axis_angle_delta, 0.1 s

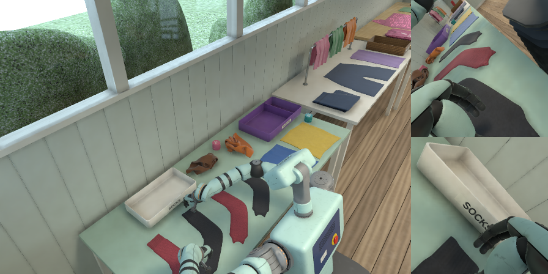R 613 99 54, 0 0 -100, 100 -3 0, 40, tips 12 13 104, 18 65 105, 4 66 105. L 355 266 52, 0 -1 -100, -27 96 -1, 40, tips 13 -13 104, 18 -65 105, 4 -65 105. Base. Camera -176 783 1267, 56 -58 -59, -75 -66 -5

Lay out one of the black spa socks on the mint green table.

right position: -0.4 0.0 -1.7; rotation: -0.09 0.04 -1.00 0.8; gripper: 4.0; thumb: 0.0 0.0 0.0; index: 0.0 0.0 0.0; middle: 0.0 0.0 0.0
left position: -0.1 -0.1 -1.7; rotation: 0.05 -0.11 0.99 2.0; gripper: 4.0; thumb: -0.1 0.0 0.0; index: 0.0 0.0 0.0; middle: 0.0 0.0 0.0
